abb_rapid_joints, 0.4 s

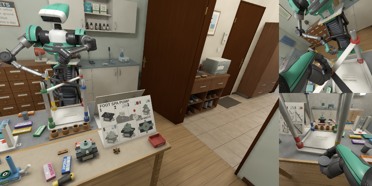R joints 40 44 -100 111 -17 -37 123, 295 20 97, -7 57 -82, 99 12 0, 20, tips 15 27 124, 24 62 125, 6 63 125, -10 43 56, -22 42 51. L joints 91 27 -96 53 128 -99 -112, 506 151 360, 1 -1 -100, 76 66 0, 21, tips 16 -29 124, 23 -65 125, 7 -64 125, -10 -43 56, -22 -41 51. Torso joints 417. Base. Camera 1582 509 772, -88 19 -44, 17 98 8
T_ROB_R: MoveAbsJ [39.9,43.9,-100.3,111.1,-16.6,-37.0,123.0], vmax, fine, tool0;
T_ROB_R: g_MoveTo 20.0;
T_ROB_R: Set_thumb [15.2,27.3,124.1];
T_ROB_R: Set_index [24.4,61.9,125.5];
T_ROB_R: Set_middle [5.7,62.7,125.0];
T_ROB_R: Set_ring [-9.8,43.0,56.1];
T_ROB_R: Set_little [-21.9,41.5,50.5];
T_ROB_L: MoveAbsJ [90.7,26.6,-96.4,52.7,128.3,-99.1,-112.1], vmax, fine, tool0;
T_ROB_L: g_MoveTo 20.8;
T_ROB_L: Set_thumb [16.0,-28.9,123.7];
T_ROB_L: Set_index [22.8,-65.4,125.0];
T_ROB_L: Set_middle [6.7,-64.0,124.9];
T_ROB_L: Set_ring [-10.1,-43.0,55.6];
T_ROB_L: Set_little [-21.9,-41.3,51.0];
Set_torso [416.9];
Set_base [0.0,0.0,0.0];

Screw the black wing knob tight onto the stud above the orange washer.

T_ROB_R: MoveAbsJ [40.0,43.8,-100.3,111.2,-16.4,-37.1,122.9], vmax, fine, tool0;
T_ROB_R: g_MoveTo 5.0;
T_ROB_R: Set_thumb [17.1,46.1,118.2];
T_ROB_R: Set_index [22.1,51.6,122.2];
T_ROB_R: Set_middle [6.0,54.6,121.9];
T_ROB_R: Set_ring [-9.9,43.2,56.1];
T_ROB_R: Set_little [-21.6,41.6,50.4];
T_ROB_L: MoveAbsJ [91.3,16.4,-99.6,40.9,123.7,-111.6,-133.6], vmax, fine, tool0;
T_ROB_L: g_MoveTo 6.0;
T_ROB_L: Set_thumb [16.1,-49.8,116.7];
T_ROB_L: Set_index [22.0,-54.2,121.0];
T_ROB_L: Set_middle [5.9,-53.7,120.1];
T_ROB_L: Set_ring [-10.2,-43.3,55.3];
T_ROB_L: Set_little [-21.5,-41.3,51.0];
Set_base [0.1,0.0,0.0];
